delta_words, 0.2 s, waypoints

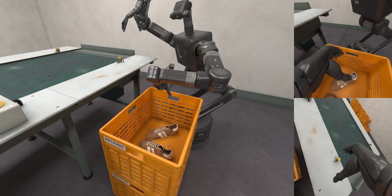R -107 65 1081, 0 100 0, -98 0 -20, 96, tips 15 -12 123, 21 106 124, 4 106 125, -13 107 122, -28 104 102. L 134 399 777, 53 84 10, 17 1 -99, 82, tips 15 2 125, 21 -95 125, 4 -96 125, -13 -96 121, -27 -95 107. Camera 1113, 0 51 86, 100 0 0

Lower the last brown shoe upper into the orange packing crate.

done
